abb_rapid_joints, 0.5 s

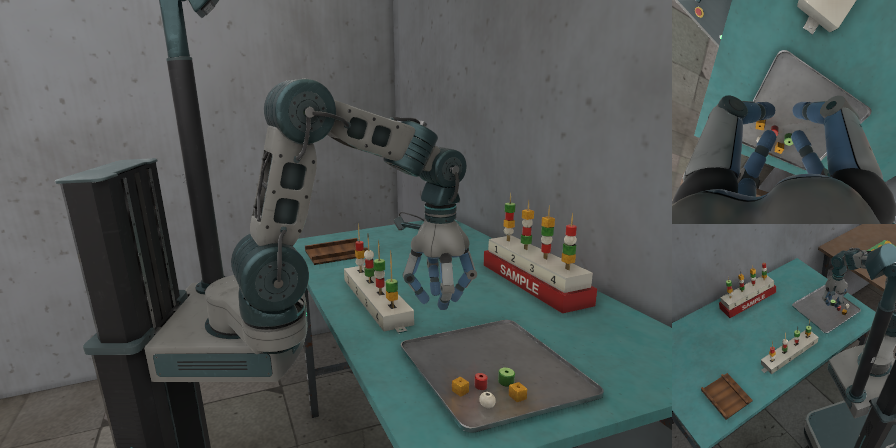R joints 52 -78 9 113 -1 59 20, 464 20 157, 0 0 -100, 99 11 0, 39, tips 0 -29 158, 29 0 158, 0 29 157, -29 0 158. Torso joints 573. Base. Camera 354 -828 574, -10 95 -29, 99 9 -6
MoveAbsJ [52.1,-78.3,8.9,112.8,-0.6,58.5,20.5], vmax, fine, tool0;
g_MoveTo 39.1;
Set_thumb [0.0,-29.2,157.6];
Set_index [29.3,0.0,157.8];
Set_middle [0.0,28.8,157.2];
Set_ring [-29.3,0.0,157.8];
Set_torso [572.8];
Set_base [0.0,0.0,0.0];

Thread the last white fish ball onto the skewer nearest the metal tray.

MoveAbsJ [61.6,-70.7,22.4,105.4,0.1,52.2,-9.7], vmax, fine, tool0;
g_MoveTo 39.3;
Set_index [29.2,0.0,157.9];
Set_middle [0.0,29.2,157.3];
Set_ring [-29.2,0.0,157.9];
